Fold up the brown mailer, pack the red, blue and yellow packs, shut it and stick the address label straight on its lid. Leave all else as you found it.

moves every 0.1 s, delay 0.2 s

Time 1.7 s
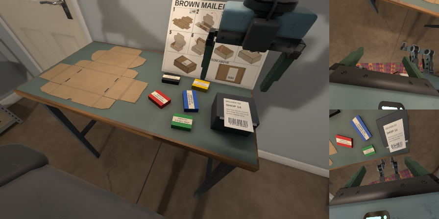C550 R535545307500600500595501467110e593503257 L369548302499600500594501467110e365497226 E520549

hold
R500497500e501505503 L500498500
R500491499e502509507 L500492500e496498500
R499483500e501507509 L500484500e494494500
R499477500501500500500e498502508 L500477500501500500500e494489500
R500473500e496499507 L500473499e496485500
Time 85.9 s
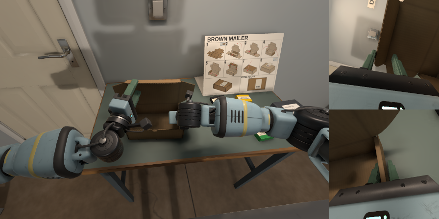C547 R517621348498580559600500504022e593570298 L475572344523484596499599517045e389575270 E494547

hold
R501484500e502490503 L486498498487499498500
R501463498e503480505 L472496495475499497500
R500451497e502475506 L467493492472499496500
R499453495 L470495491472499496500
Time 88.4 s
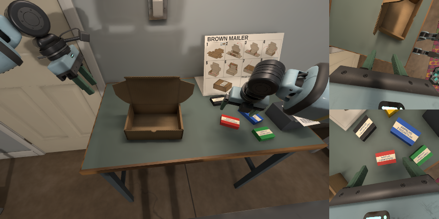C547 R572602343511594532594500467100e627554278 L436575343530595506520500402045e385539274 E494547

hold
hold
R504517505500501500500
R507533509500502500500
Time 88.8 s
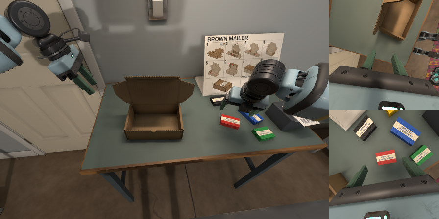C547 R572602343511594533594500467100e627554278 L436575344530595506521500402045e385539274 E494547

R506537508500502500500
R504532506
R502529503
R501527502500500500493
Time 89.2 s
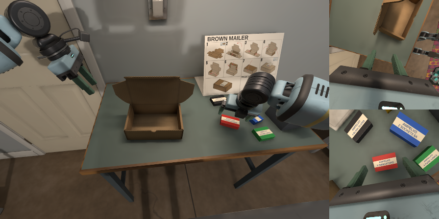C547 R575616346512594532593500464100e626559278 L436575343530595506521500402045e385539274 E494547

R501517501
R500507500500500500493e499499501
R500502500500500500493
R500500500500500500493
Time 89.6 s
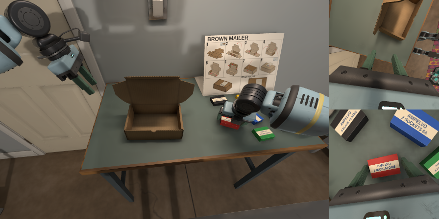C547 R575624347512594532593500464086e625562278 L436575344530595506521500402045e385539274 E494547

R500500500500500500493
R500500500500500500493
R500500500500500500493
hold
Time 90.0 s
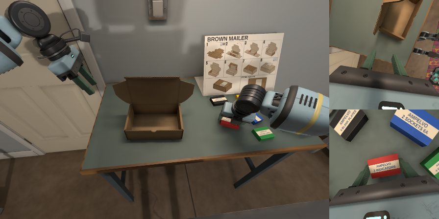C547 R575624347512594532593500464078e625562278 L436575344530595506521500402045e385539274 E494547

hold
R500500500500500500493
R500496500500500500504
R500477500500499500500
R499457500500498500500
R494448499500497500500
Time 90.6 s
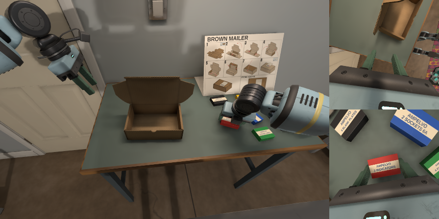C547 R575620347512594532594500465076e625561278 L436575344530595506521500402045e385539274 E494547

R487450496500496500500
R471462490499494500500e491486513
R455476485499492500500e483492520
R445487483500491499500e476498524
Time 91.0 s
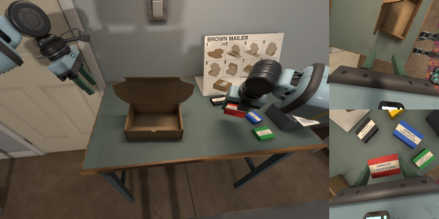C547 R568599344510594533596500471076e624554281 L436575344530595506521500402045e385539274 E494547

R442494483500491500500e470502526
R440497487500492500500e464503528
R440500491500492500500e458504528
R439501496500493501500e453502527
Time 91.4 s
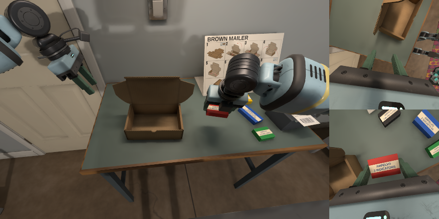C547 R540595337506594534599499486076e611554292 L436575344530595506521500402045e385539274 E494547

R439502500500495501500
R439502504500496500500
R439502506500495500500
R439503507501495500500e445499513
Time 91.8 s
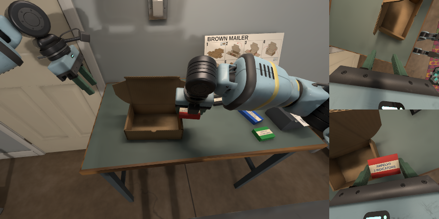C547 R516596337503594534600499493076e589555303 L436575343530595506521500402045e385539274 E494547

R439503507501496501500e444497509
R440503507500496501500e444498505
R444507507500496500500e447501500
R462522507e463509497
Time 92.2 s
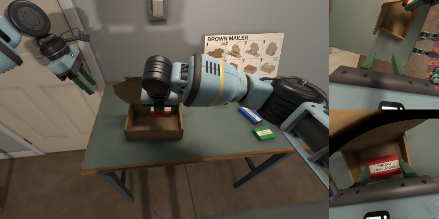C547 R490597340501594533600499499076e564555307 L436574343530595506521500402045e385539274 E494547

R482538507501499501500e483516496
R495546507
R500544507
R501537505
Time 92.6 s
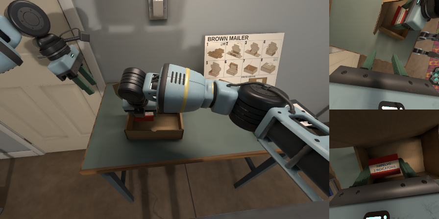C547 R478611342500594534600500501076e553560305 L436574343530595506521500402045e385539274 E494547

R501527503500500500510
R501514501
hold
hold
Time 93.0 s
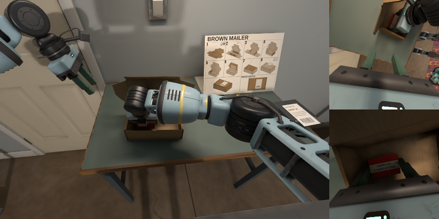C547 R479623344500594534600500501086e553567303 L436574343530595506521500402045e385539274 E494547

hold
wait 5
R500475497
R500450494e505475507
R500440494e504468507
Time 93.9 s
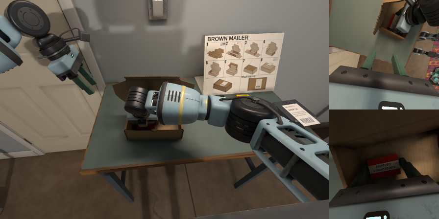C547 R479623344500594534600500501086e553565304 L436574343530595506521500402045e385539274 E494547

R505445494e506472505
R525460493500498500500e526481505
R546479493500496500497
R560492493500496500500
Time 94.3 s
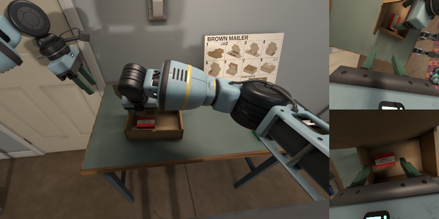C547 R481598341499594534600500502086e559554307 L436575344530595506521500402045e385539274 E494547

R565498493499496499500
R565502492499495499500e565501486
R565502493499495500497e566499480
R565502494499495500500e564499474
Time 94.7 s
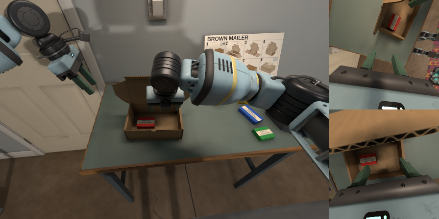C547 R506594338497594534600500508083e586554304 L436574343530595506521500402045e385539274 E494547

R565503497499495500500e560499469
R565503502500495500500e556498465
R564505505500494500497e549497463
R563505510499494499500
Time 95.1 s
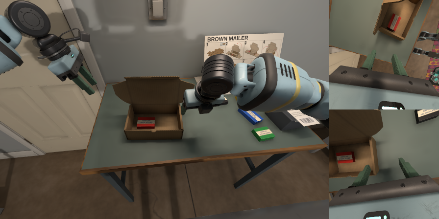C547 R535595336494594534599500516080e613554291 L436575344530595506521500402045e385539274 E494547

R562505514500494500500
R562506517500493500500
R562507518500493500496
R562506519500493500500
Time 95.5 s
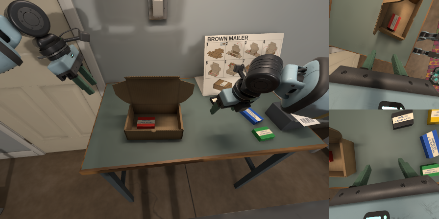C547 R563597341491594533597500526077e630552274 L436575344530595506521500402045e385539274 E494547

R562507518500493499500
R561507518500493499500e510494484
R558506516500494500500
R536503510500496500500
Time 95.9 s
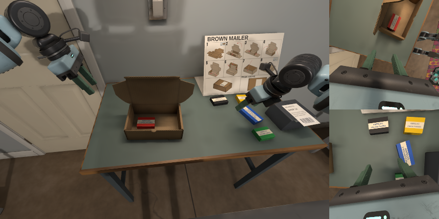C547 R590600349488594532593500536073e636551265 L436575344530595506521500402045e385539274 E494547

R512501503
hold
R499500500
hold
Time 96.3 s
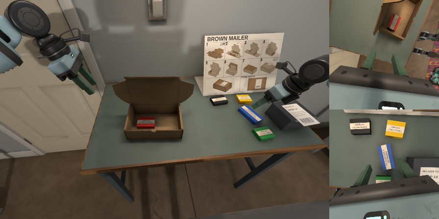C547 R603601353486594531591500541073e637550263 L436575344530595506521500402045e385539274 E494547

hold
R499501500
hold
hold
hold
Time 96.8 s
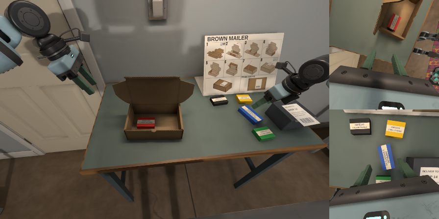C547 R602602353486594531592500540073e637551264 L436575344530595506521500402045e385539274 E494547

R500516507501499500500
R500532513501498500500
R499537512
R499531507
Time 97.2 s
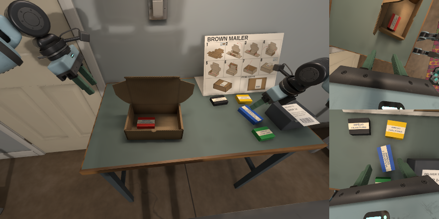C547 R602609355486594531591500542073e636553266 L436575344530595506521500402045e385539274 E494547

R499529503
R500526502500500500493
R500518502
R500507501500500500493
